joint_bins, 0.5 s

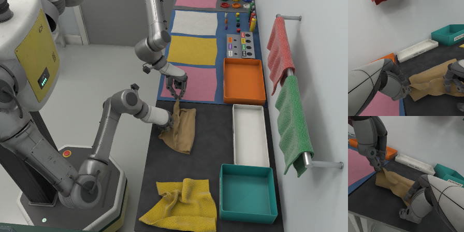R joints 28 20 -68 116 -6 -90 91, 504 35 17, 8 24 -97, 99 -13 5, 14, tips 15 29 134, 16 72 135, 7 47 81, -11 43 71. L joints 72 61 -89 121 -150 56 -76, 552 144 73, 7 -24 -97, -100 -2 -7, 0, tips 18 -45 133, 18 -58 135, 7 -49 68, -11 -47 60. Torso joints 702. Base. Camera 608 -766 1036, -5 64 -77, 100 7 0

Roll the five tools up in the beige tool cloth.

132 126 126 125 131 128 129 35 128 128 129 128 128 128 128 128 128 128 128 128 128 128 128 128 128 128 128 0 128 128 128 128 128 128 128 128 128 128 128 128 128 128 128 128
